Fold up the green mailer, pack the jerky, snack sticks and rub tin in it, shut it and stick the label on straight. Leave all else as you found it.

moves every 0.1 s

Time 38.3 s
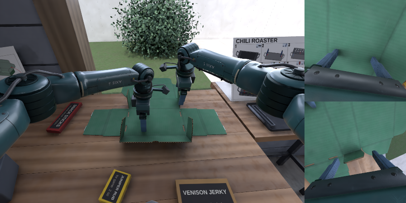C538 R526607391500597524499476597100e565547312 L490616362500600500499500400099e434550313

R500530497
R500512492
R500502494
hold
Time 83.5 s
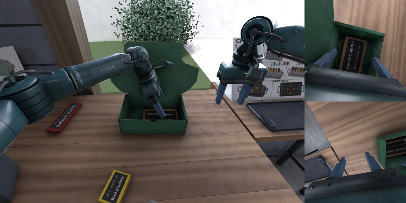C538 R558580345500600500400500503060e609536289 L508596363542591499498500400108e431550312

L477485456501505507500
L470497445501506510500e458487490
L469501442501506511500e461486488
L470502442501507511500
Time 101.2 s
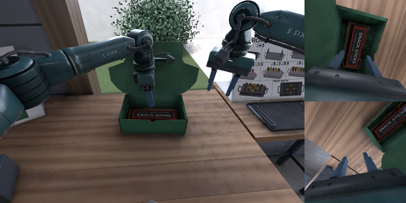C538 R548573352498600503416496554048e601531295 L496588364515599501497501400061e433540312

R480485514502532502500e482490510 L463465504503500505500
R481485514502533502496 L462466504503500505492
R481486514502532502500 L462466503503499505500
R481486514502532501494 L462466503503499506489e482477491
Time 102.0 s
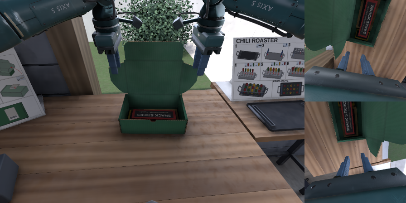C538 R533561366500599510492490599034e582523304 L466560369502599511497512401034e419524306

R498495543505511501500 L492494540505500501500
R503498543506504500500 L497498539505500500500
R504500527 L500500525
R501500510
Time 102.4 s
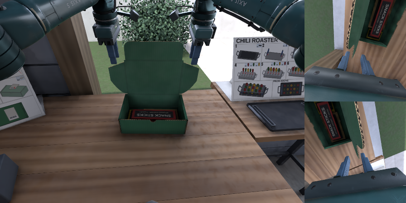C538 R532559381501599516503484599034e568523307 L463558383501599516497516401034e432524308

hold
L500501500
hold
R501500500
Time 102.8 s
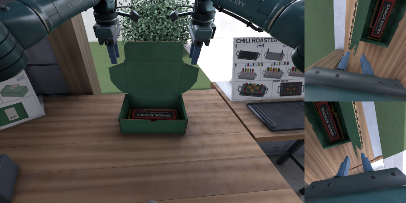C538 R532559381501599517502483599034e568523308 L464558384501599517497517401034e432524309

hold
R501499500
hold
hold
hold
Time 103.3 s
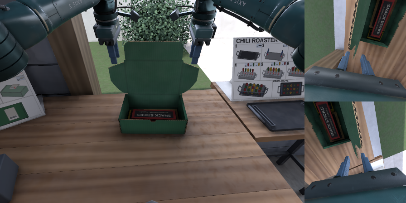C538 R533559381501599517502483599034e568523308 L464559384501599517497517402034e432524309

R500511502500500500494 L500511502500500500494
R500522504 L500523504
R500529506 L500529505
R500526504500500500485 L500525504500500500485
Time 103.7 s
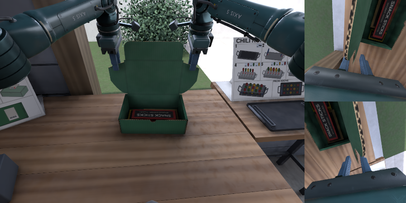C538 R533568383501599517502483599024e569526308 L464568385501599517497517401024e431528309

R500516496497500500500 L500515496497500500500
R500505489494500501500 L500505489493500500500
R499500490494500501500 L500501490
hold
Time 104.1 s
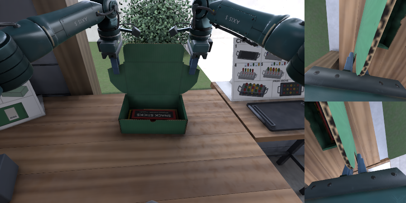C538 R532571380500599510503490599013e569528309 L463570382501599511497511401013e431530310

hold
R500500500500500500487 L500500500500500500487
L501499500
hold
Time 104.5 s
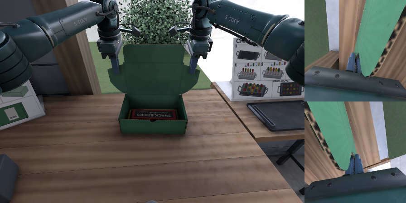C538 R533571380500599510503490599003e569528309 L464570382501599511497511401003e430530310

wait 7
R499501500 L500498500
hold
hold
R498501497501512501500 L501499497500487499500
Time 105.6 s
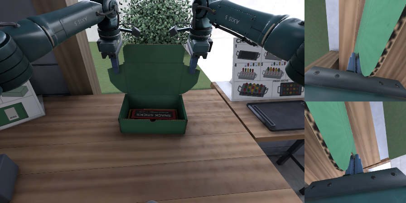C538 R533571380500599510503490599002e569528309 L463570382501599511497511401002e431530310

R497502493501525502500 L502499493500475497500
R496502491500531503500 L503500491500469497500
R496502492500531503500 L503500491500469497500
R495502493500531503500 L505500492500469496500
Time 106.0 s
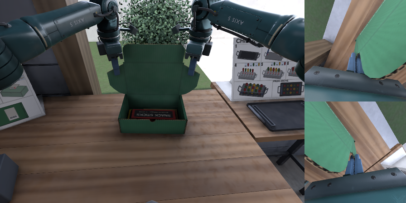C538 R531571376500599511546491588002e573528308 L464570379500599511542510410002e426530309

R494502493500532503500 L506500492500469496500
R493502493500532503500 L507500493500469496500
R493502494500531503500e501495498 L508500493500469496500
R492502495500531503500 L509500494500469496500
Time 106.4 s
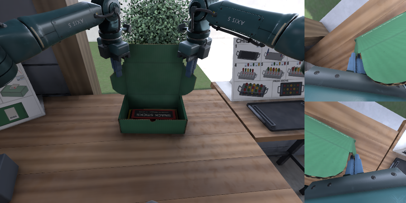C538 R529571374500599511580494559002e574527307 L466571376500599511577507437002e424529309

R491502496501532504500 L510500494501469496500
R491502496501532504500 L511500495501469496500
R491502496502530504500 L511500495502470496500
R492502496503526503500 L510501495503474496500
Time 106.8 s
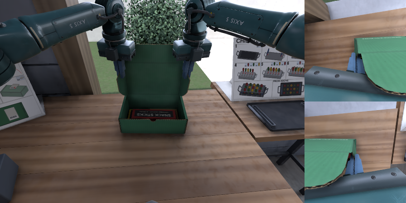C538 R526572372500599512597497524002e575526307 L469571374500599512596504472002e424529309

R492503496504522503500 L509502494504479496500
R493503496505520503500 L508502494505481496500
R494504495506518503500 L508502494506483496500
R495508490513513502500 L506506489512488496500
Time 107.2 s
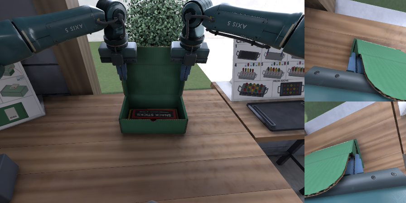C538 R524573369500598521600501491002e578525306 L471572371500598521600499504002e420529307

R497512484520507501500 L504510483519494497500e465496487
R497516480524503500500 L503514478524497498500e462498484
R498519479526501499500 L502518477526499498500
R499523480527500497500 L502522479527502499500
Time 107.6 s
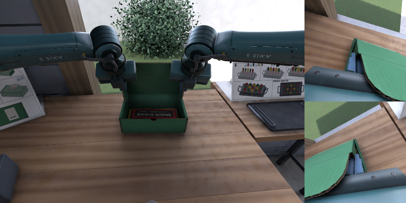C538 R523580361501583555599506489002e590525300 L471579363500583555600495507002e405529301

R499525482527498496500 L501524481527504501500
R499524486525497495500 L501523483525504502500
R500521490522497495500 L502521487521505502500
R500516493516498495500 L502516491515505502500
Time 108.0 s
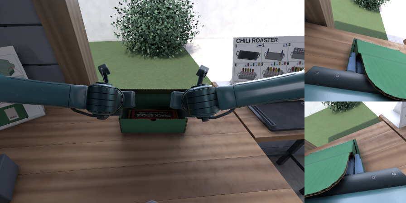C538 R523588356501562579600505495002e594530300 L471587358500561579600497502002e399536300

R499509496509499496500 L503510493509504501500
R498505499505499497500 L503506495504503501500
R498503500503500498500 L503504496503502500500
R498502500 L504503497502502500500
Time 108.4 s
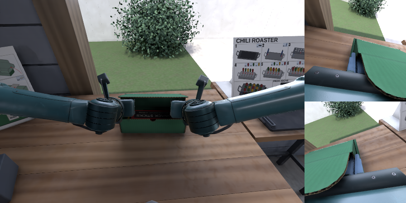C538 R523591355501553585600503497002e594534301 L470589357501553585600498500002e398539300

R498501500501500499524e493499503 L504502497501502500524
R498501501e496497502 L504502497
R499501501
R501501500500501499500
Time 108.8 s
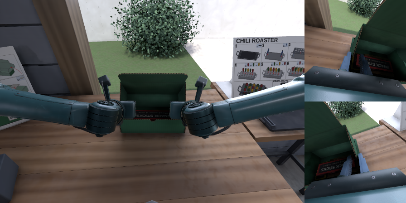C538 R523591355501553585600502497025e593533301 L472590356502552585600498499026e399540300

R501499500
hold
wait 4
L499501500
hold
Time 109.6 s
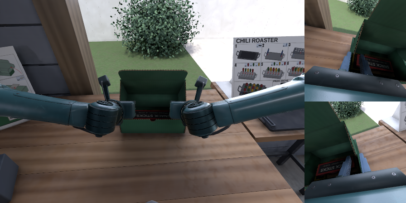C538 R523591355502552585600502497026e592533301 L471590357502552585600498499026e398540300

hold
R500501498 L500500498
R502502489499497500500 L500502489500499500500
R506503482497492499504 L498503481498499499507e497499498
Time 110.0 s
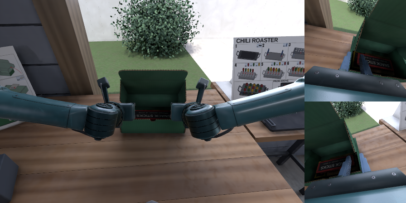C538 R524592352499553584600502500026e594533301 L471591353502553585600498499026e398540300

R518500487495483498500 L487503484491500493500e477496484
R528498496492475498500 L476503494484502486513e459496468
R531495501488473500500e556495443 L475504504481503481500e457499463
R528493501486475503505 L480505510482504479504e467501467
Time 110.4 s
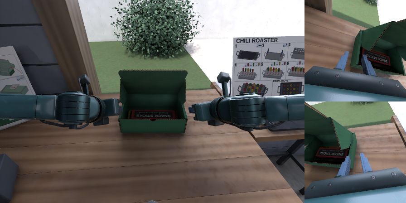C538 R535591350474565572595502532035e613531284 L463593352517568571597477499043e386539290

R519489503485483509500e523491465 L490507516485504480500
R509487503484492513500e510496482 L498509521488504481500
R503487503482497515500e506505492 L503511521491504483500
R499487502479501517500e503508499 L503511514495502488500
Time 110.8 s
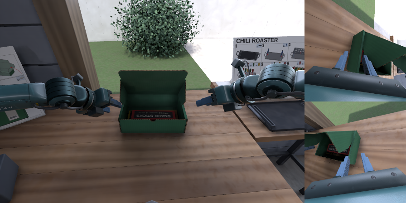C538 R539585352454573551588528539035e620530273 L462597360539571558588452499044e381541284

R497486501477504519500 L503513506498501494500
R495485501476505519500 L503514502
R494485502476505519500 L502511500
R494486502476506520500 L500509499
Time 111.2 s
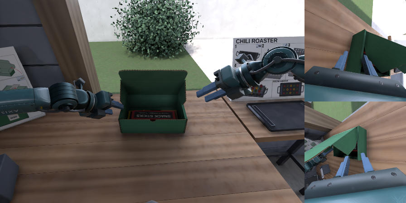C538 R537579353437572530577561516035e619533276 L463600361543569558586449499045e381544285

R495486502476507520504
R495485503476506520500
R495485503476506519500
R495485503476506519500
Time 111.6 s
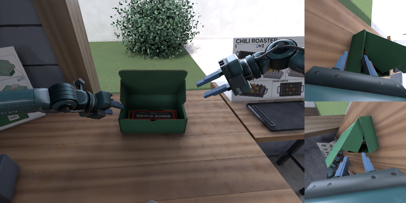C538 R536574353422561515560579488039e617536280 L463600361543569558585448498045e381544285

R495485503476507519505
R495486503476507520500
R495486503476506520500
R495486503476506519500
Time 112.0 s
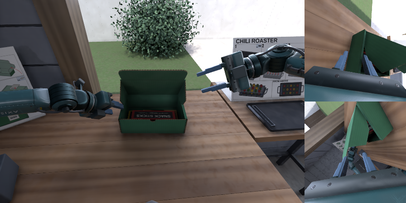C538 R533566354407537504530581450044e616541283 L463600361543569558585448498045e381544285

R495486504477506519500
R495486504477507519500
R492487504478506518500
R483490503482505515500e496505504
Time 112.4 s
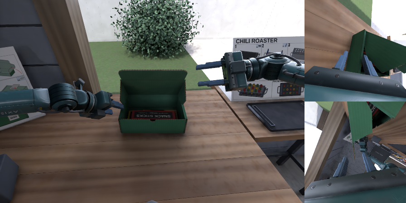C538 R530560356401513504505564423044e615545284 L463600361543569558585448498045e381544285

R478494503487503510500
R485497502493502505500
R495499502
hold
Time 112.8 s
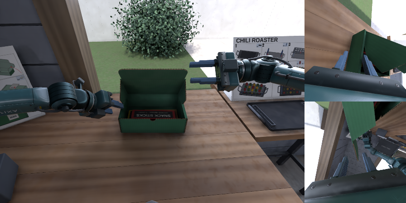C538 R525559356400507506499557418044e614545285 L463599361543569558585448498044e381544285

R500501501
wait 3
R500501502
hold
hold
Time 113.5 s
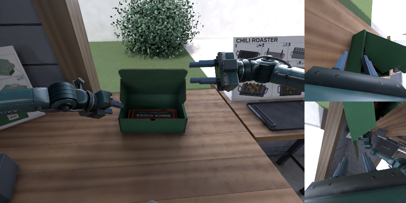C538 R525559356400507506499557418044e614545286 L463599361543569558585448498045e381544285

R491503499502500500491
R482505498503500500482
R477504499
R479503502501500500479
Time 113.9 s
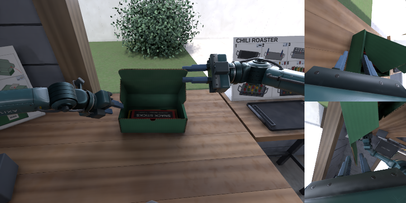C538 R518560356400507506499560420022e612546287 L463599361543569558585448498045e381544285

R486501502
hold
hold
R500501501500500500487
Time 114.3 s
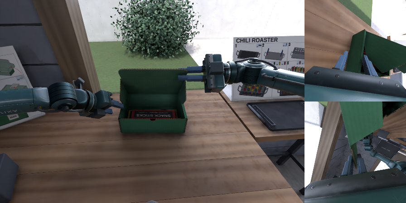C538 R515560356400507506499560420010e611546289 L463599361543569558585448498045e381544285

hold
hold
hold
R500501500501501500500
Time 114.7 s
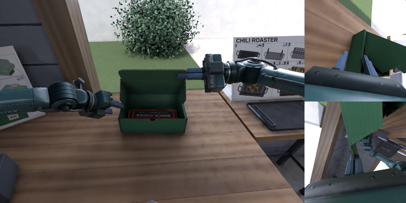C538 R515560356400507505500560420003e610546289 L463599361543569558585448498045e381544285

R500504498512501500500
R500508495524501500500
R500511493531500500500
R500512493532500499500
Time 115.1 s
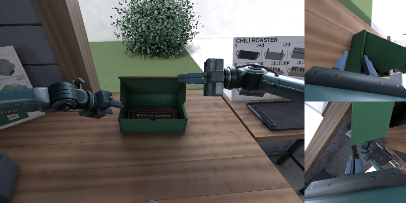C538 R515563353400505507500583445003e612550287 L463599361543569558585448499045e381544285

R499512495532501499500
R499512497532501499500
R499513498533500499500
R499513498533500499500
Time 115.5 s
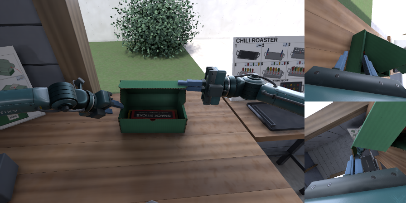C538 R515567351400501509500599488003e614558284 L463599361543569558585448499045e381544285

R499514499532500499500e499514497
R499513501532500499500
R499513502532500499500
R499513502531500499500
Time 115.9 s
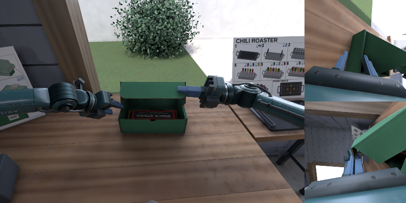C538 R515572351400496509499594534003e613565283 L463599361543569558585448498045e381544285

R499512502528500499500
R499510503524500499500
R499507503517500499500
R499504502508500499510
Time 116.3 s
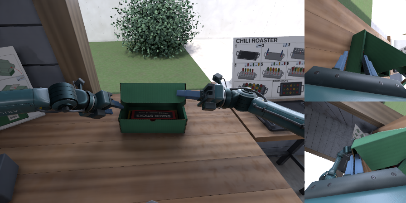C538 R515575351400494508499580560003e611570283 L463599361543569558585448498045e381544285

R500500501494500499509
R501496500481500499513
R502493500475501500500
R503492500475501500517
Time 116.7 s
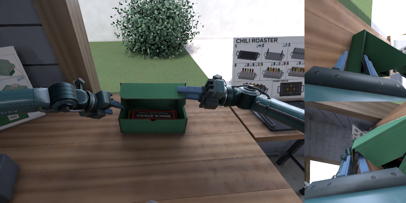C538 R516573351400496509500593537026e612567283 L463599361543569558585448498045e381544285

R505493500476500500500
R510493499478500501506
R521495498485500501500
R528498497493500500500e512490487
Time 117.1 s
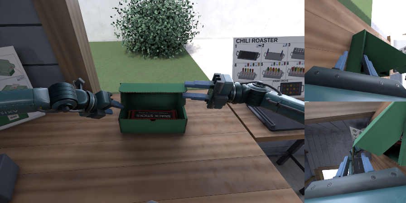C538 R522570350400499510500599512037e615563281 L463599361543569558585448498045e381544285

R521499498498500500500
hold
hold
hold
R500496501510495493505
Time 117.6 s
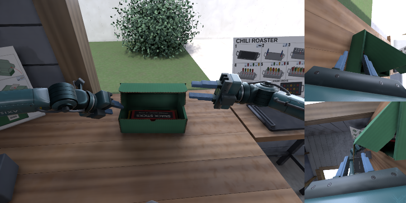C538 R526570349400499510500599511037e618561278 L463599361543569558585448498045e381544285

R501491501520491486510
R501487502524490482500
R502488501524490482505
R502488501525489482500
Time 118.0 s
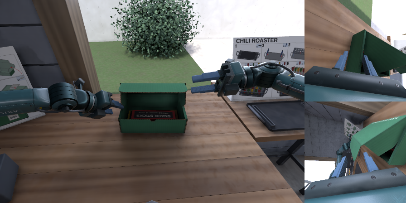C538 R526565349402520499518589543052e616554283 L463599361543569558585448498045e381544285

R500488501525489482505
R499488501524490482500
R497489501524490483506e494477507
R493491502524489483500
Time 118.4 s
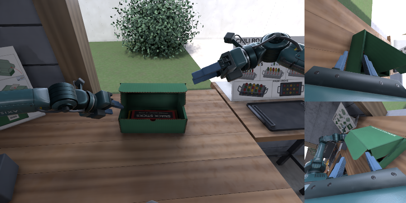C538 R526561349411546496528560575063e613546286 L463600361543569558585448498045e381544285

R488492503524489482500
R475496504524490482500
R463499505524490482500
R455501506524489482500
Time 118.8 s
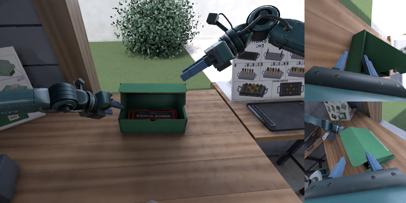C538 R516559351426567504525522594063e606537292 L463600361543569558585448498045e381544285

R452502507524489482500
R451502507525490483500e464474519
R453504507524490484500e462473516
R458510505521491485500e465479513
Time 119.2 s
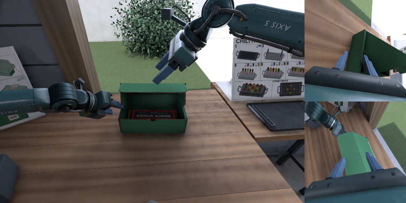C538 R496559353443579520510482598063e591527301 L463600361543569558585448498045e381544285

R466517502517493488500
R481523500510496493500
R494527499
R500529499
